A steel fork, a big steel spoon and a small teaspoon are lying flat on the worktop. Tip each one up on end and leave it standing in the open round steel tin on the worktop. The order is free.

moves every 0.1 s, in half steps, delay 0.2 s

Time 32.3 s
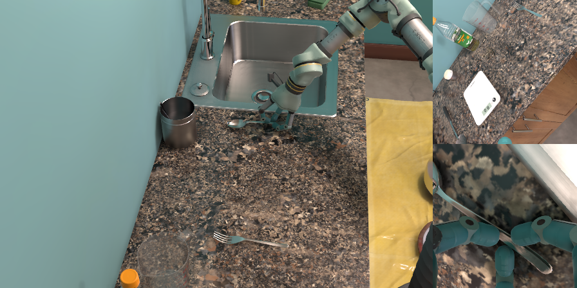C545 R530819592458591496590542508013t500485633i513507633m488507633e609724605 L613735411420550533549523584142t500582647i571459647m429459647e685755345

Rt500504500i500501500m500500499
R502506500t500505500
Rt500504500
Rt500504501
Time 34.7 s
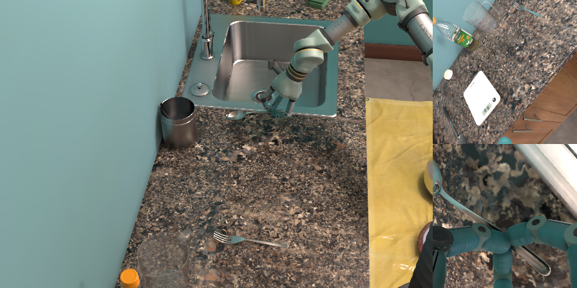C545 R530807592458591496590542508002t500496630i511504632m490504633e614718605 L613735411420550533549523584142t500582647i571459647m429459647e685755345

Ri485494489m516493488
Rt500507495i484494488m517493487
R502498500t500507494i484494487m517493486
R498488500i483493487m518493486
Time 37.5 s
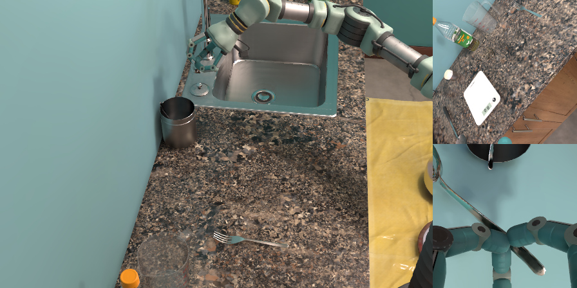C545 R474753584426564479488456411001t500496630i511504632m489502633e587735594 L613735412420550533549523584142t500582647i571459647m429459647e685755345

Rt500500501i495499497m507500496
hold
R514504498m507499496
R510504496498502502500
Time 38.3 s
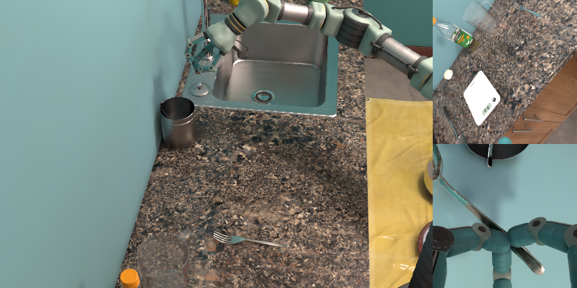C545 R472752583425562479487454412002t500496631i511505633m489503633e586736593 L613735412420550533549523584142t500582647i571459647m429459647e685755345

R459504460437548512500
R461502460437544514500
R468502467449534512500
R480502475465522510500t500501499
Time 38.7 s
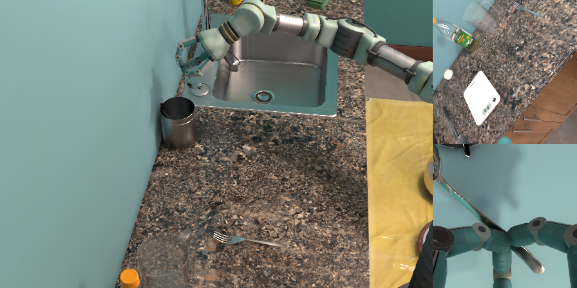C545 R465752578417553480472431433001t500496631i510505633m489503633e582743590 L613735412420550533549523584142t500582647i571459647m429459647e685755345

R492502485481514505500
R501502492
hold
hold
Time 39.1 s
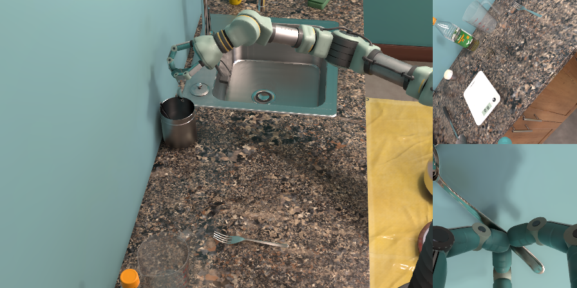C545 R459752574413545482468419451002t500496631i510505633m489503634e579749587 L613735412420550533549523584142t500582647i571459647m429459647e685755345

hold
hold
hold
R505514503499498496500
R498524500498496490500
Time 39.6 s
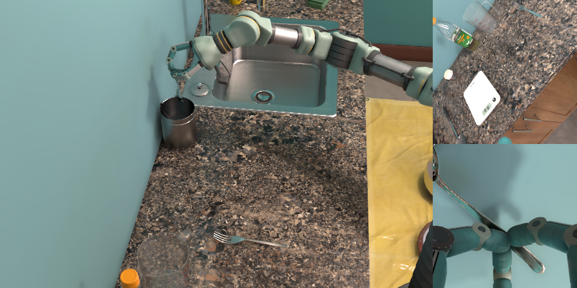C545 R459752573413545482468418452002t500496631i510505633m489503634e579750586 L613735412420550533549523584142t500582647i571459647m429459647e685755345

R491542497497492484500
R487558492499490480500
R485572492498490478500
R485582492498490478500
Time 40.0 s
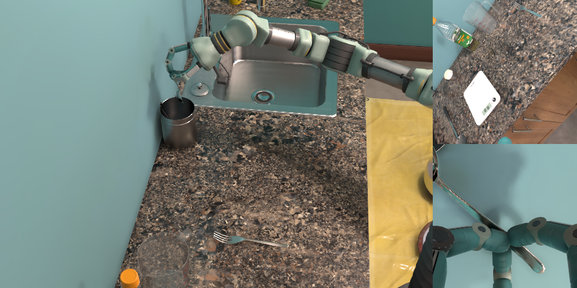C545 R458755574415548480465419452002t500496631i510505633m489503634e576751583 L613735412420550533549523584142t500582647i571459647m429459647e685755345

R493584493
R499582494501496492500
R506576497
R508568499
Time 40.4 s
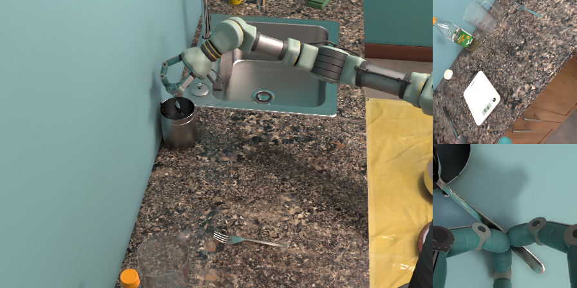C545 R454765573421557476459423451002t500496631i510505633m489503634e568752573 L613735411420550533549523584142t500582647i571459647m429459647e685755345

R510556498
R510548498
R508538499
R508530497
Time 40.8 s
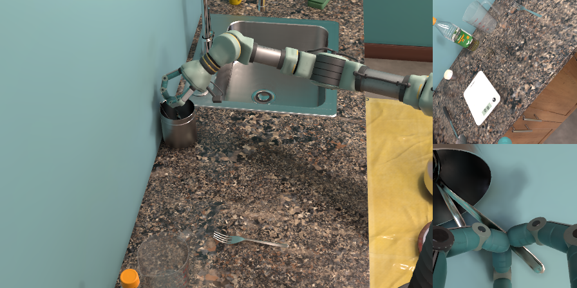C545 R454778573423559475458424450002t500496631i510505633m489503634e568757573 L613735412420550533549523584142t500582647i571459647m429459647e685755345

R508524497
R508518499
hold
hold
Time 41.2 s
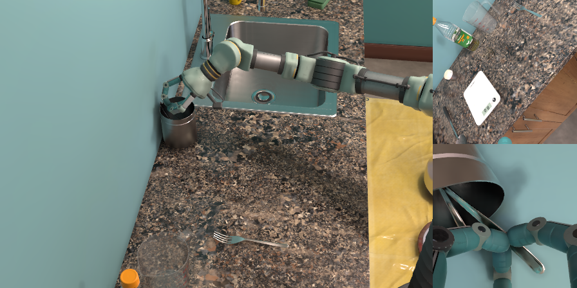C545 R454783573423559475458424450002t500496631i510505633m489503634e569759573 L613735411420550533549523584142t500582647i571459647m429459647e685755345

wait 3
R508500497
R512500496
hold
hold
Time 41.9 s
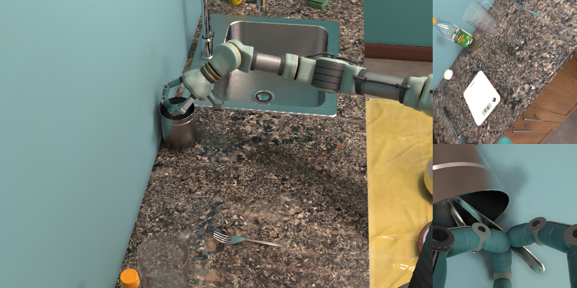C545 R454784573423559475458424450002t500496631i510505633m489503634e569760573 L613735411420550533549523584142t500582647i571459647m429459647e685755345

R510500496
hold
hold
hold
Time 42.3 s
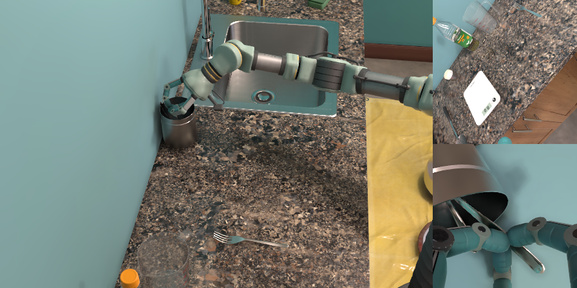C545 R455784573423559475458424450002t500496631i510505633m489503634e570760574 L613735412420550533549523584142t500582647i571459647m429459647e685755345

Rm507499496
Rt500495500i498500497m503501497
R508500499t500487502i505504499m496505499
Rt500483503i508506500m492508499
Rt500485503i509506501m491508500
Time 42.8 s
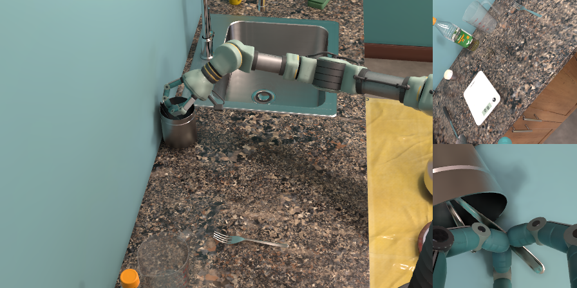C545 R455784572423559475458424450002t500495631i510505633m489503633e570760574 L613735412420550533549523584142t500582647i571459647m429459647e685755345

Rt500493500i506503501
Ri502501500m497502500
hold
Rt500500499
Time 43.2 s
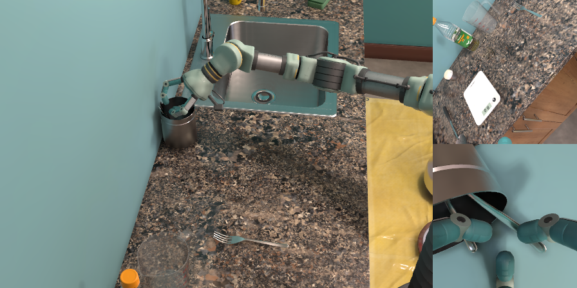C545 R455784572423559475458424450028t500478634i519511633m481511632e570760574 L613735411420550533549523584142t500582647i571459647m429459647e685755345

R508498499
R508494499
R508486499
R508474499
R512460500t500500501
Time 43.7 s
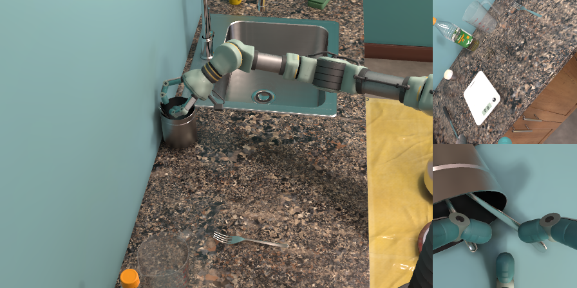C545 R455784572423559475458424450028t500478632i519511633m481512632e570760574 L613735412420550533549523584142t500582647i571459647m429459647e685755345

R519446503
R525434506
R530432507
R527450504
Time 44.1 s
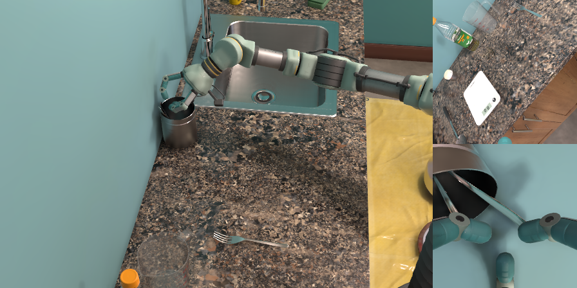C545 R455778573423559475458424450028t500478633i519511633m481512632e570758575 L613735412420550533549523584142t500582647i571459647m429459647e685755345

hold
hold
hold
hold
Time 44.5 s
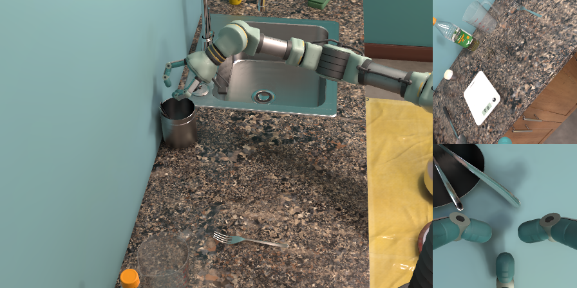C545 R458769574423559475458424450028t500478633i519511633m481512632e572754579 L613735412420550533549523584142t500582647i571459647m429459647e685755345

hold
hold
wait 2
R508502489497502496500
R508500474493508493500
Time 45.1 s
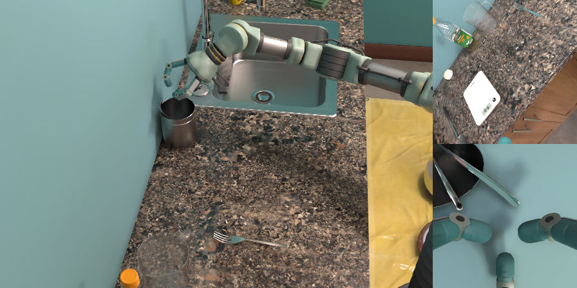C545 R458769574423559475458424450028t500478633i519511633m481512632e572754579 L613735412420550533549523584142t500582647i571459647m429459647e685755345

R508494448488514486500
R507490420482522479500
R514488386479526473500
R522492359479528471500
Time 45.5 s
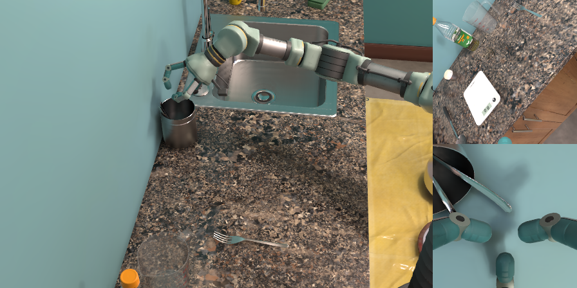C545 R458769569425562476452424455028t500478633i519511633m481512632e572754578 L613735412420550533549523584142t500582647i571459647m429459647e685755345

R531500343488518476500
R539508342503504481500
R548516346525478490500
R551522354546454495500
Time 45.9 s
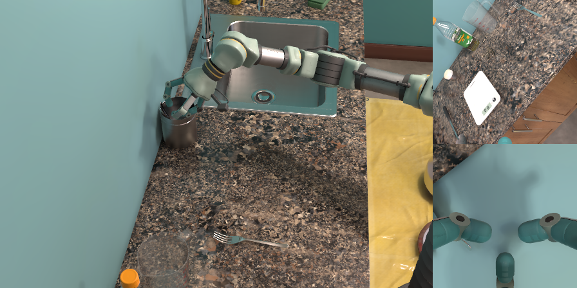C545 R460768551431569479437428469028t500478633i519511633m481512632e568754572 L613735411420550533549523584142t500582647i571459647m429459647e685755345

R553526364561432500500
R552528374569418503500
R552530384574408506500
R552530394576402508500
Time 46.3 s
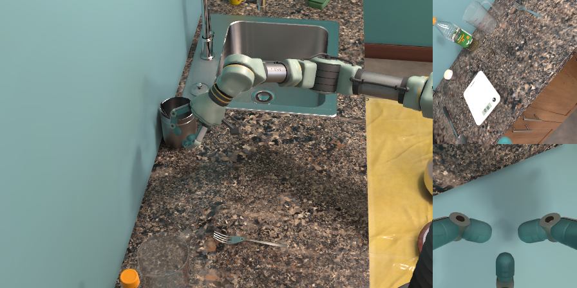C545 R467771527438576481442440445028t500478633i519511633m481512632e564755567 L613735412420550533549523584142t500582647i571459647m429459647e684755345

R551532403574398508500
R548530411574396508500
R549532417572394506500
R548532421572392508500
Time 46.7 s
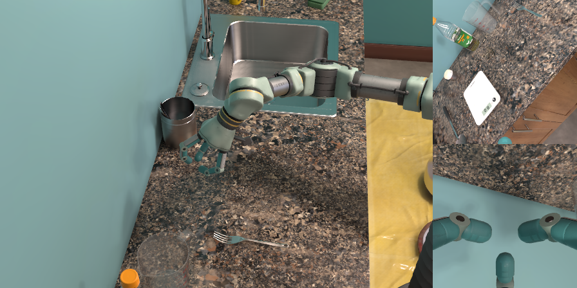C545 R476776507445582484491475404028t500478633i519511633m481512632e561753561 L613735411420550533549523584142t500582647i571459647m429459647e684755345

R549532427570390507500
R547534429570388507500
R548532435568388507500
R548534435568386507500
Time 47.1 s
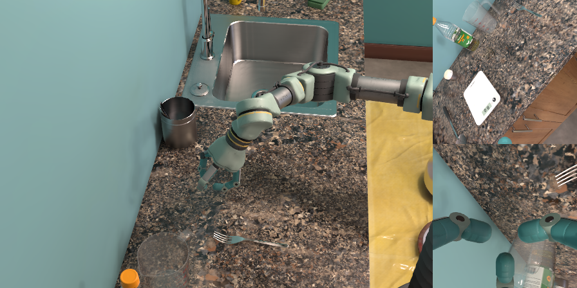C545 R483780496450586486542509410028t500478633i519511633m481512632e558751556 L613735411420550533549523584142t500582647i571459647m429459647e684755345

R549534441566386505500
R548536444566386505500
R548536448563386504500
R549536450563384504500
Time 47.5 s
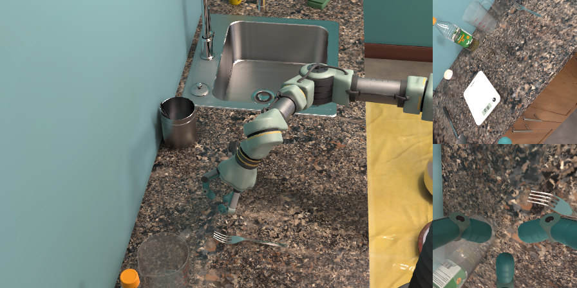C545 R490786486455589489584537460028t500478633i519511633m481512632e556748551 L613735411420550533549523584142t500582647i571459647m429459647e684755345

R551536453563384502500
R552538457563382502500
R551538465561382502500
R553540475561382500500
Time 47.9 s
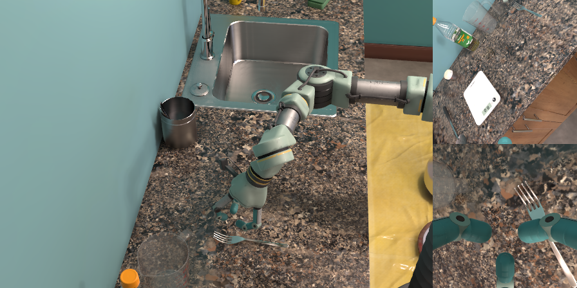C545 R498792477459591494583540539028t500478633i519511633m481512632e554746545 L613735411420550533549523584142t500582647i571459647m429459647e684755345

R553538489561382500500
R556538505561382500500
R558540519561384498500
R561546527561388498500
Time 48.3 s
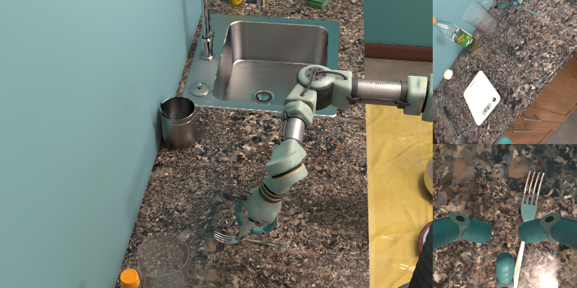C545 R506798473461592499538517591028t500478633i519511633m481512632e553743541 L613735411420550533549523584142t500582647i571459647m429459647e684755345

R565556528551408500500
R567564524539432502500
R555560515523460502500
R541548505
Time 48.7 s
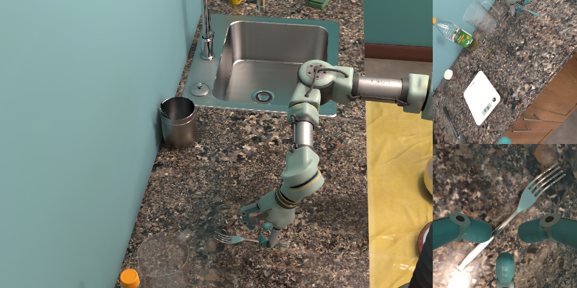C545 R516805477460591505481486597028t500478633i519511633m481512632e554740542 L613735411420550533549523584142t500582647i571459647m429459647e684755345

R522528500
R514514498
R506506499
hold
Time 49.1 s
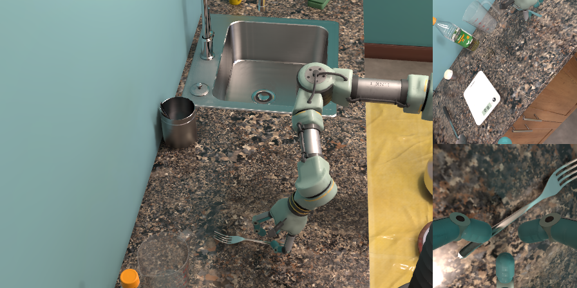C545 R522813478458591506469479593028t500478633i519511633m481512632e554743543 L613735411420550533549523584142t500582647i571459647m429459647e684755345

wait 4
R498500502
R496500503
R494500503
hold
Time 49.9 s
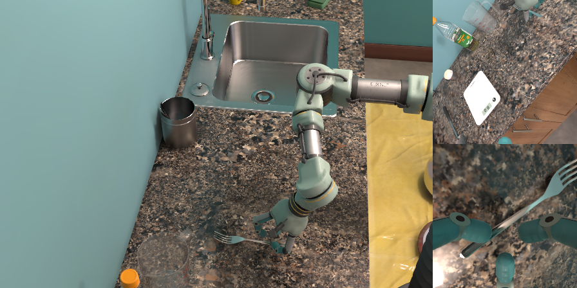C545 R522813478458591506469479593028t500478633i519511633m481512632e554743542 L613735411420550533549523584142t500582647i571459647m429459647e684755345

hold
hold
hold
R504504499
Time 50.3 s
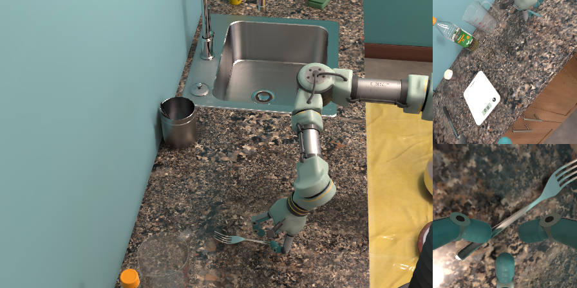C545 R521813478458591506469479593028t500478633i519511633m481512632e554743543 L613735411420550533549523584142t500582647i571459647m429459647e684755345

R504508501
R502512502
R502516502
R502516502
R502516500502498500500
R502514500
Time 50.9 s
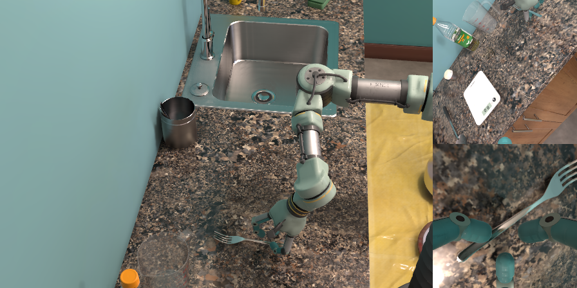C545 R521814479458591506469479593028t500478633i519511633m481512632e554744543 L613735411420550533549523584142t500582647i571459647m429459647e684755345

R502514500
R502514502500500500500
R502514502
R502514502
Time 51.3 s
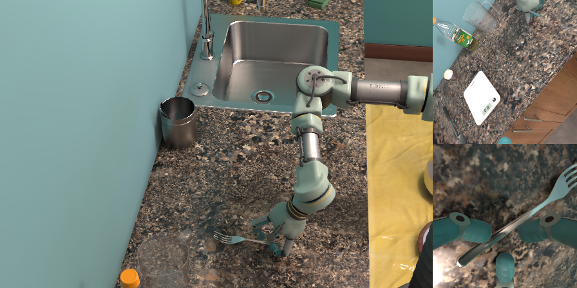C545 R521816478459591507468479592028t500478633i519511633m481512632e554745542 L613735411420550533549523584142t500582647i571459647m429459647e684755345

R502514502
R502512500
R502512500
R502510500
